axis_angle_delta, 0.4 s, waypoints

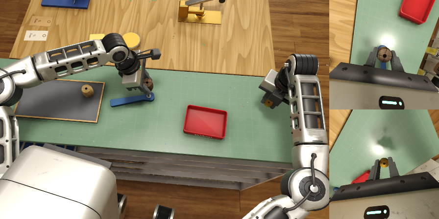R 561 -362 96, 0 0 -100, -35 -94 0, 23. L 519 32 95, 7 -34 -94, -98 -19 0, 35. Base. Camera 140 -127 843, 38 10 -92, 26 -97 0

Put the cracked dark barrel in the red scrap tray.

right position: 0.0 0.0 0.0; gripper: 0.0
left position: -0.2 -0.6 1.2; rotation: -0.37 0.91 -0.18 0.1; gripper: 0.0
